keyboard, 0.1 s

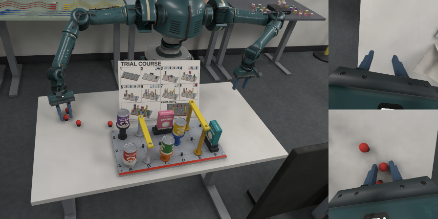R -364 913 942, 22 92 -34, -85 0 -53, 34. L 515 794 1174, 0 100 1, -95 0 -31, 52. Base. Camera 934, 8 65 76, 99 -12 0

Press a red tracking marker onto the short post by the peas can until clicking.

R> x34
